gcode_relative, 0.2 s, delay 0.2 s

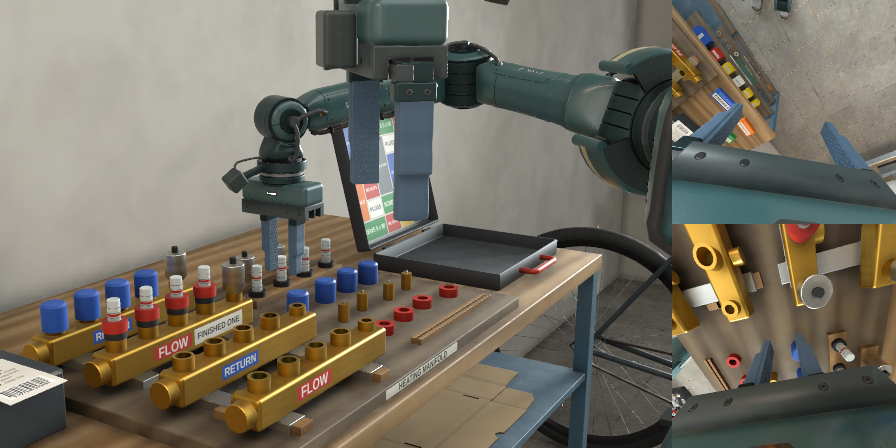R 478 -437 115, 0 0 -100, 71 -70 0, 32. L 504 230 362, 0 0 -100, 0 100 0, 110. Base. Camera 660 817 480, -20 -95 -24, -98 20 0

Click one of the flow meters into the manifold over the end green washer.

T1 G91 G1 X8.5 Y-41.2 Z-0.8
